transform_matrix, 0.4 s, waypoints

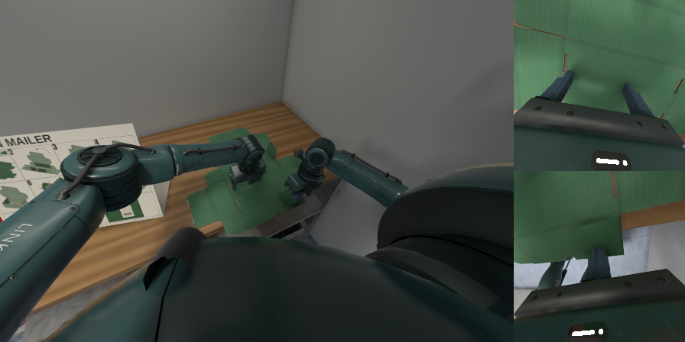R 348 -254 25, -2 17 -98, 11 -98 -18, 0. L 478 -122 17, 21 3 -98, 11 -99 0, 90. Base. Head -20 50. Camera 102 -26 545, 60 -22 -77, -34 -94 0
right matrix: 0.993 0.115 -0.018 0.348 0.116 -0.978 0.174 -0.254 0.003 -0.175 -0.985 0.025; gripper: 0.000
left matrix: 0.971 0.110 0.212 0.478 0.107 -0.994 0.026 -0.122 0.214 -0.003 -0.977 0.017; gripper: 0.090
base: 0.000 0.000 0.000
head: -0.348 0.874

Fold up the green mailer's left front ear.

right matrix: 0.993 0.118 0.008 0.357 0.116 -0.986 0.121 -0.297 0.022 -0.119 -0.993 0.064
left matrix: 0.981 0.110 0.162 0.436 0.125 -0.988 -0.086 -0.077 0.150 0.105 -0.983 0.042; gripper: 0.040
head: -0.347 0.874
